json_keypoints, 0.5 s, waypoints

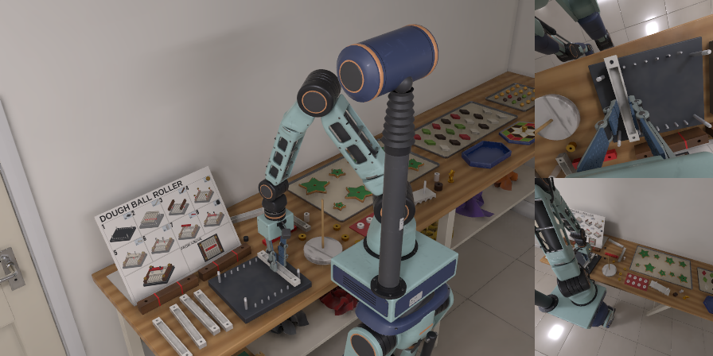R 322 176 75, 0 1 -100, 3 100 1, 22. Base. Camera -760 989 1210, 69 -51 -52, -62 -78 -6
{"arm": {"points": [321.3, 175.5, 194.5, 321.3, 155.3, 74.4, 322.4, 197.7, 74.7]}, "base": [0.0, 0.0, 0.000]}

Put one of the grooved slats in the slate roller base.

{"arm": {"points": [334.6, 168.0, 199.6, 334.8, 153.9, 79.5, 336.3, 183.2, 79.7]}, "base": [-0.1, 0.1, 0.000]}
